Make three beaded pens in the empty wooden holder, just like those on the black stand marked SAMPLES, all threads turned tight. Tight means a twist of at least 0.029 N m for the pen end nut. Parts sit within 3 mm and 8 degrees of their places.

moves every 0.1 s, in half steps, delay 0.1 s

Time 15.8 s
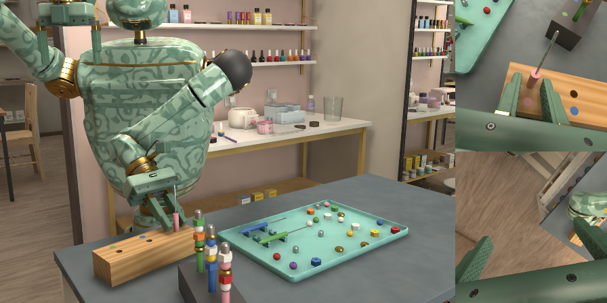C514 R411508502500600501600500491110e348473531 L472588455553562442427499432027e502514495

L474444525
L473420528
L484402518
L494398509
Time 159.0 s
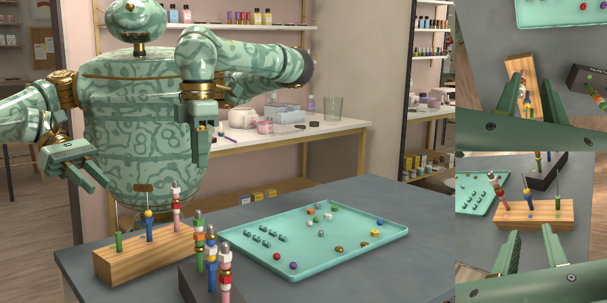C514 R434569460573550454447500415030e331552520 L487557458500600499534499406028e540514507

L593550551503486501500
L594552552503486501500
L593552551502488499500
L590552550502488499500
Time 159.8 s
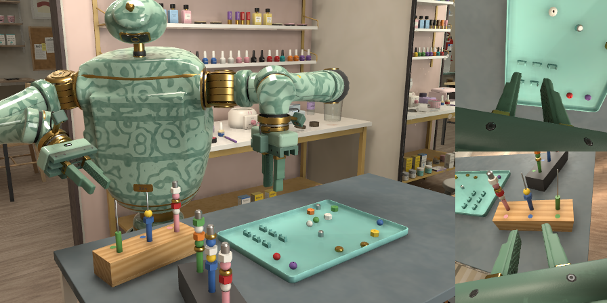C514 R434569460573550454447500415030e331552520 L525577478499600500550500413028e568528538

L590548550502488499500
L590550550500486500500
L588548547499486498500
L581544544501488497500
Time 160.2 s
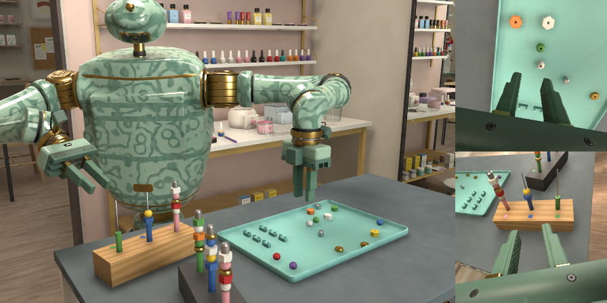C514 R434569460573550454447500415030e331552520 L544587488499600500557500418028e574532555

L562534535502492499500e504510548
L539522522500496500500e503508529
L520512511e503504515
Le502500503
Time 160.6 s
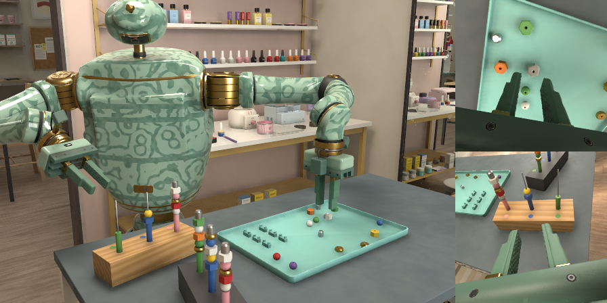C514 R434569460573550454447500415030e331553520 L558594495500600500562500422028e575534566

hold
L500502500500498500500
hold
L500504500
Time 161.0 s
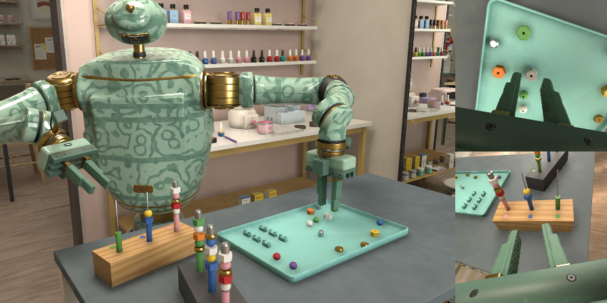C514 R434569460573550454447500415030e331552520 L558594495500600500563500422028e575534566

L500510500
L498518501500502500500
L498526501
L500530500
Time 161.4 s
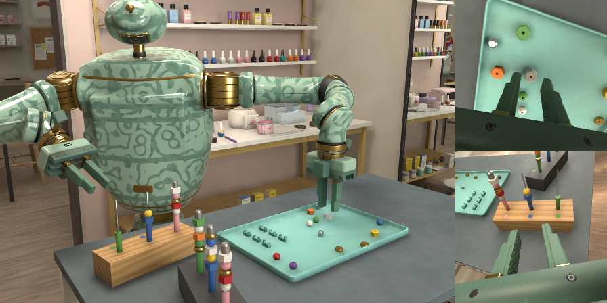C514 R434569460573550454447500415030e331552520 L558596495500600500563500422028e575534566

L500528500
L501522502
L498512501
hold
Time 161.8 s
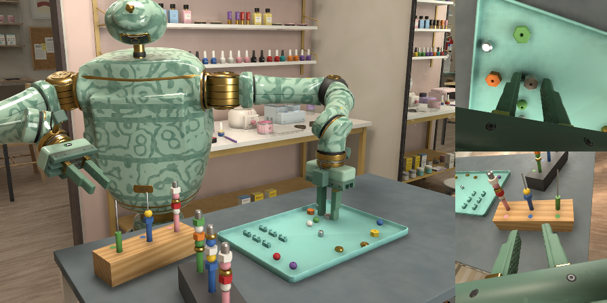C514 R434569460573550454447500415030e331552520 L558601495500600500562500422028e575534565

hold
L501502502500500500472
hold
hold
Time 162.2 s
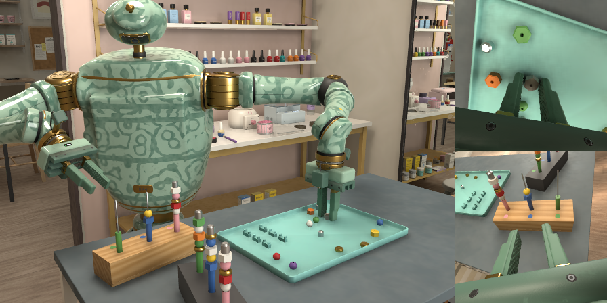C514 R434569460573550454447500415030e331552520 L558601495500600500562500422016e575534565

L500502500
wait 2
L500488500
L496470498
L479454490500502500500
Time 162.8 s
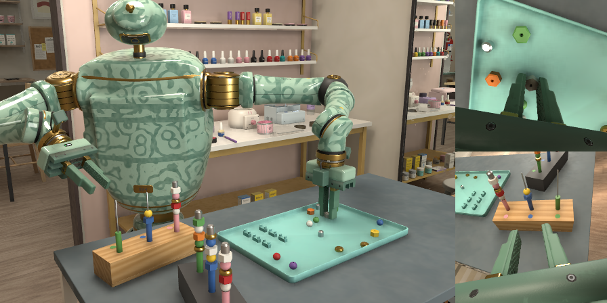C514 R434569460573550454447500415030e331552520 L558600495500600500562500422016e575534565

L460446481500506500500
L439448467500508500500
L422456456500510500500
L412460453500512500500e486486420
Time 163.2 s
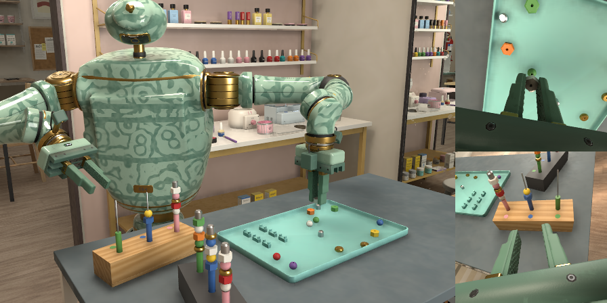C514 R434569460573550454447500415030e331552520 L549589490500600499559500419016e574533561

L411460454500512500500e483478418
L411458454500512500500
L412460453500512500500
L411460451501512502500
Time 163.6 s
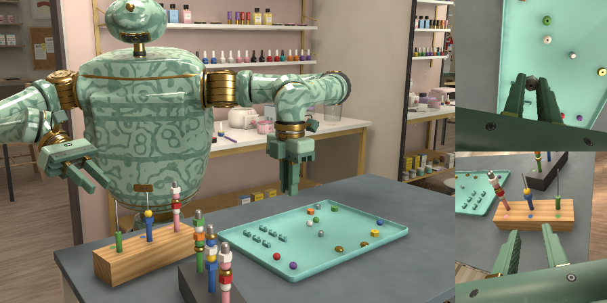C514 R434569460573550454447500415030e331552520 L530580480501600500552500415016e571529544

L410458453499512503500
L411458454498512501500
L412458453498512501500
L410458453500512500500
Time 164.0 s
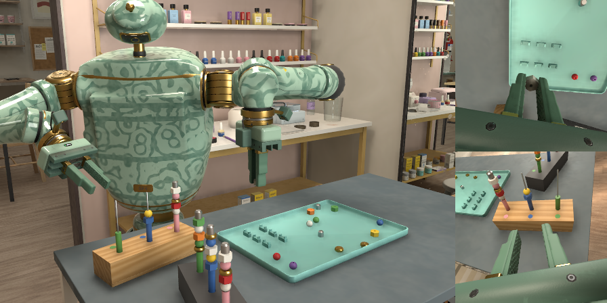C514 R434569460573550454447500415030e331552520 L512571471500600500544500410016e562524527

L410458453498512501500
L412460453498512501500
L414460455498512501500
L411464454498512501500
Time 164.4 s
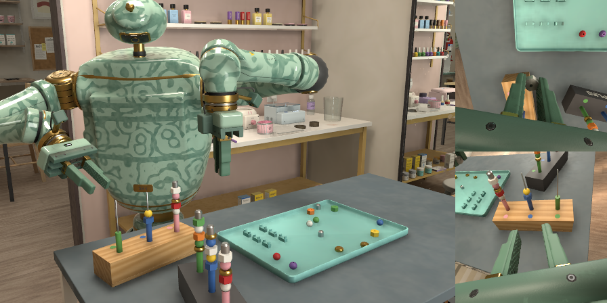C514 R434569460573550454447500415030e331552520 L493561461500600501536501407016e548518512

L408468454498512501500
L409480451498512501500
L406488450498512501500
L414500455498512501500
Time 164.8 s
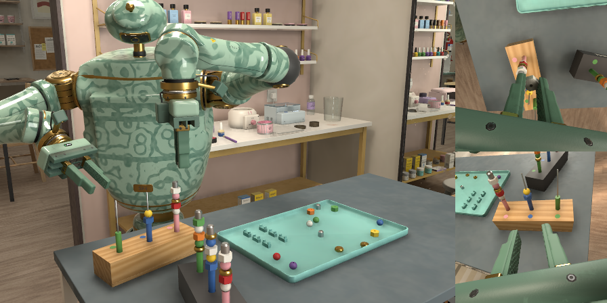C514 R434569460573550454447500415030e331552520 L474555451500600501528501404016e529513501

L424506460497510499500
L452518472497506499500
L477526487
L495522496
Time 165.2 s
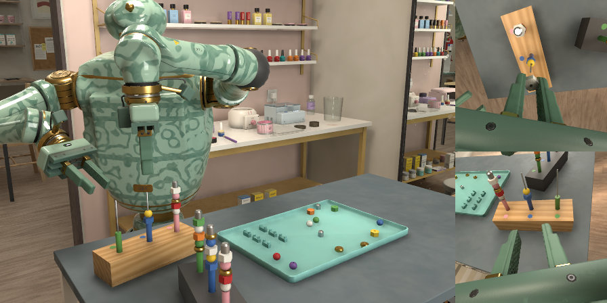C514 R434569460573550454447500415030e331552520 L460557444501600500522500403016e512514495

hold
hold
hold
L501514502
L501526504
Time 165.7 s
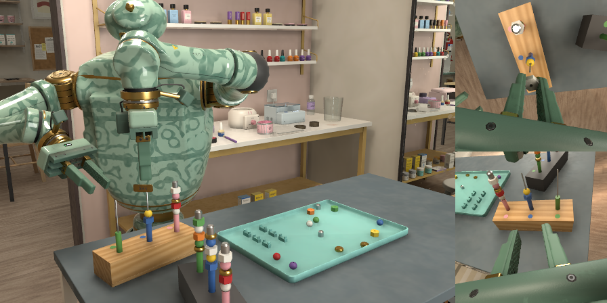C514 R434569460573550454447500415030e331552520 L460559443500600500522500403016e511516494

L501532504
L499530503
L499524503
L501518502
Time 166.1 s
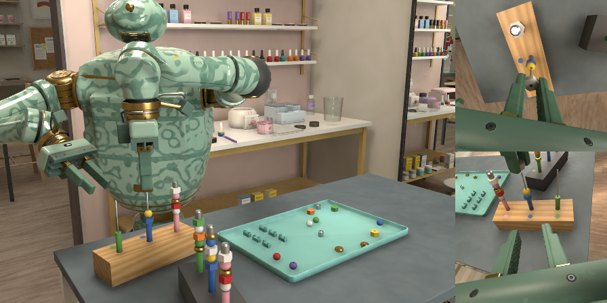C514 R434569460573550454447500415030e331552520 L460564444500600500522500403016e512519494

hold
hold
hold
L499518503
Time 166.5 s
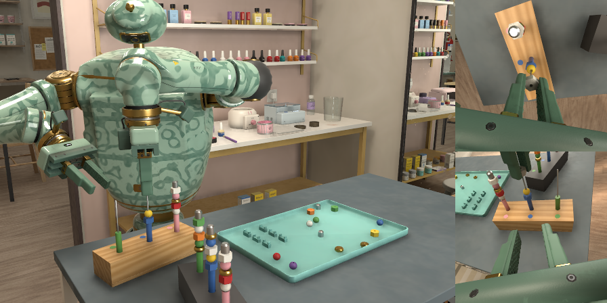C514 R434569460573550454447500415030e331552520 L460566444500600500522500403016e513520494

L501534502
L500542500
L500538500500500500510
L500524500
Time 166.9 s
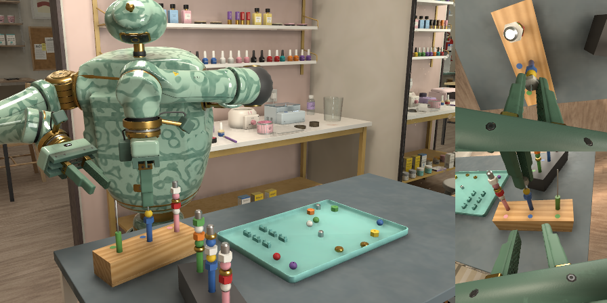C514 R434569460573550454447500415030e331552520 L460572444500600500522500403016e513523494

hold
hold
hold
hold
L499486503
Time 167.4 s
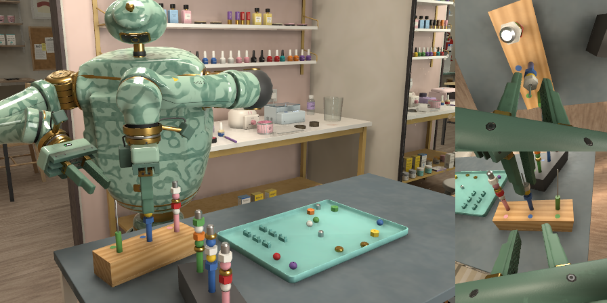C514 R434569460573550454447500415030e331552520 L460574444500600500522500403026e513525493

L502466503
L511440505
L526428509500498500500
L557444519500496500500e549454522
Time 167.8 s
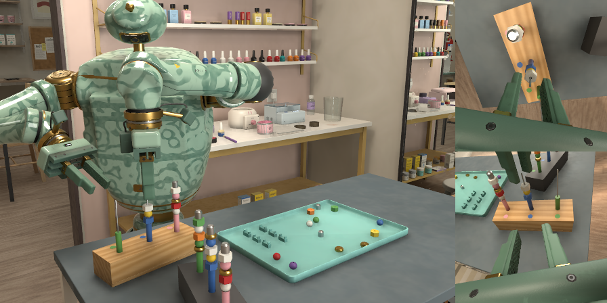C514 R434569460573550454447500415030e331552520 L461565444500600500522500403026e514521494

L585470529500494500500
L603494534501492502500
L610508537503490501500
L610520537502490499500
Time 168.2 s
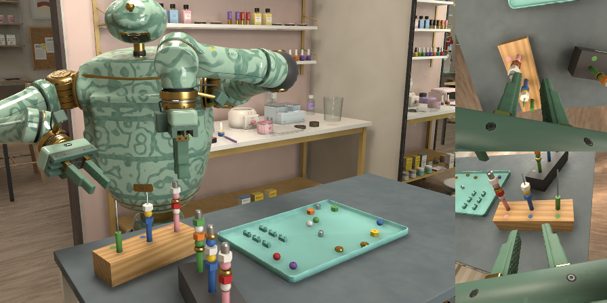C514 R434569460573550454447500415030e331552520 L479560450499600499527500404026e528516500

L611526538502490499500
L608532538502490499500
L605538537502492499500
L605540537502492499500
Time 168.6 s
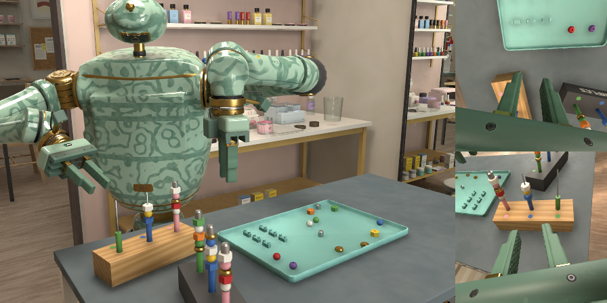C514 R434569460573550454447500415030e331552520 L501565457500600500534500406026e547519511

L605540537502490499500
L604538536500490500500
L604538536500490500500
L604536536502492499500
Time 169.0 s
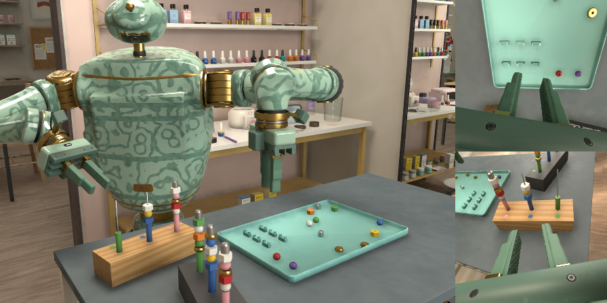C514 R434569460573550454447500415030e331552520 L523573464499600500540500408026e560525524

L605538537502490499500
L606538534499490498500
L604538536499490498500
L604538536502492499500
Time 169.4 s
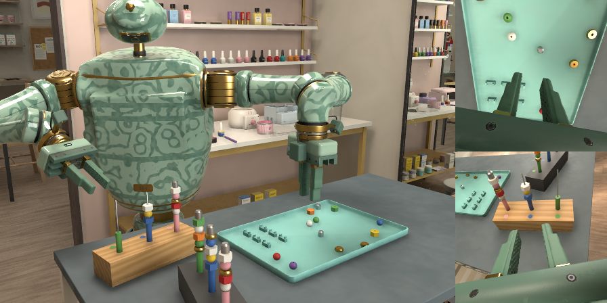C514 R434569460573550454447500415030e331552520 L545580471500600500546500411026e568530538

L604538536502492499500
L604536536500490500500
L601536535499490498500
L601536535499490498500
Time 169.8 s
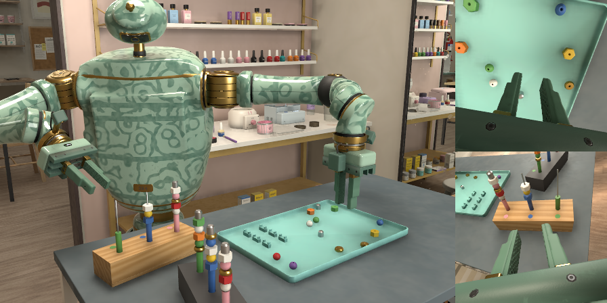C514 R434569460573550454447500415030e331552520 L566588478499600500552501414026e572532549

L592534532500492500500
L573526525500494500500
L547518516499496498500
L522510507
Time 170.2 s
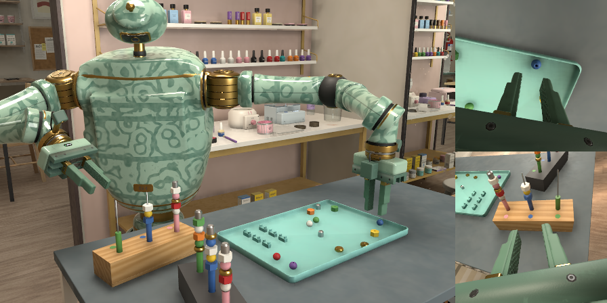C514 R434569460573550454447500415030e331552520 L584594483499600500556501417026e574532555

L507504503
hold
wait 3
L498510501
L498520501
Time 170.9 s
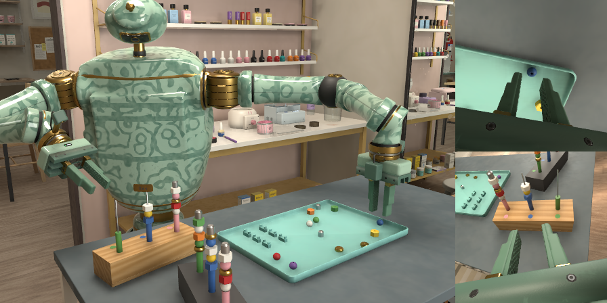C514 R434569460573550454447500415030e331552520 L586594484500600500557500418026e574532556

L500528500
L500530500
L500526500
L499522503
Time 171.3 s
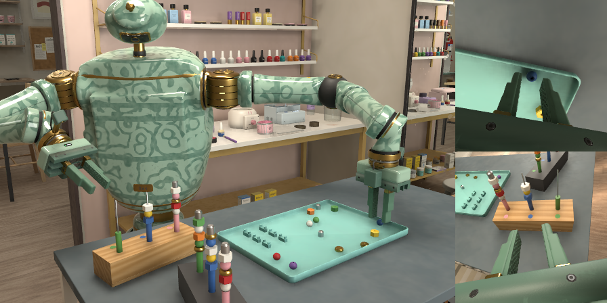C514 R434569460573550454447500415030e331552520 L585599484500600500557500418026e574533555

hold
L500506500
hold
L500502500500500500474
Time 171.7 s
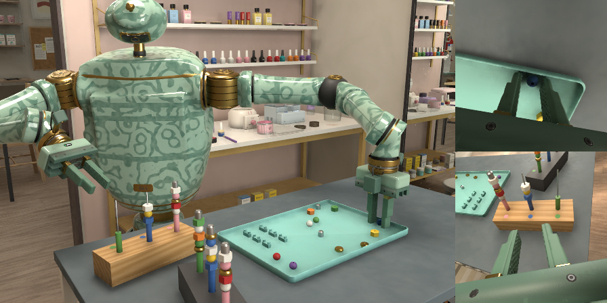C514 R434569460573550454447500415030e331552520 L585602484500600500557500418026e573533555

hold
hold
hold
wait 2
L498484501
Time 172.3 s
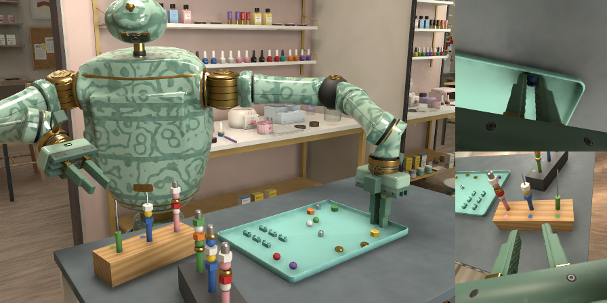C514 R434569460573550454447500415030e331552520 L585602484500600500557500418013e573533554

L494468499
L476454492
L450452483
L422458474
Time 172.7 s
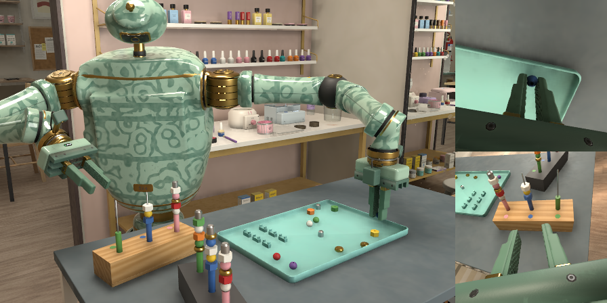C514 R434569460573550454447500415030e331552520 L583596483500600500557500418013e574533555

L404466469
L397470466
L395470467
L394470466e486488447
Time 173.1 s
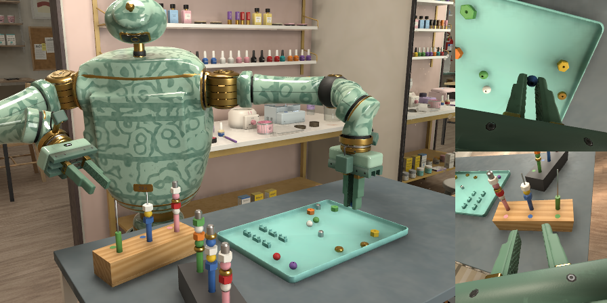C514 R434569460573550454447500415030e331552520 L565587477500600500557500418013e572532550

L393472464e481482443
L396470464e477480441
L394470466
L395470467
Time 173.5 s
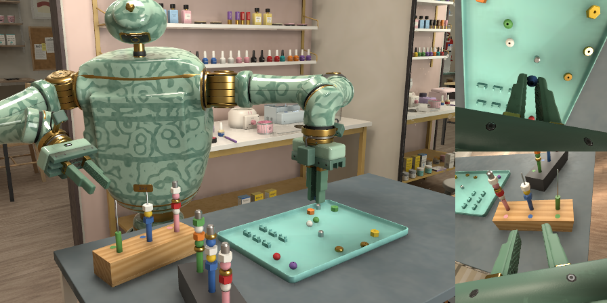C514 R434569460573550454447500415030e331552520 L543580470500600500557500418013e568530539

L394470466
L394470466
L394470466
L395472467
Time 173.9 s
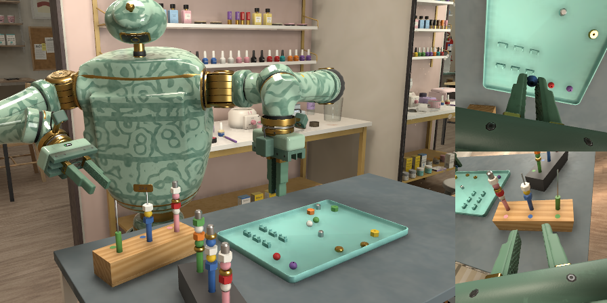C514 R434569460573550454447500415030e331552520 L521574463500600500557500418013e560526524

L397470466
L397470466
L395470467
L394470466
